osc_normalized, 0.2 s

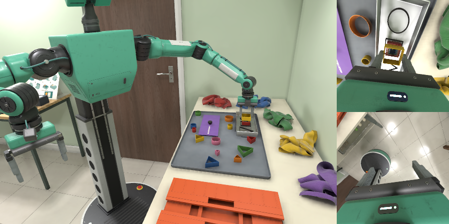R 382 -409 281, 0 0 -100, 0 -100 0, 110. L 511 676 71, 1 -1 -100, 88 47 0, 53. Base. Camera 1008 -503 640, -65 65 -39, 73 69 -7

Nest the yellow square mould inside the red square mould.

[0.000, 0.000, 0.000, 0.000, 0.000, 0.000, -1.00, -0.005, 0.007, -0.004, 0.000, 0.000, 0.000, 0.08, 0.000, 0.000, 0.000]
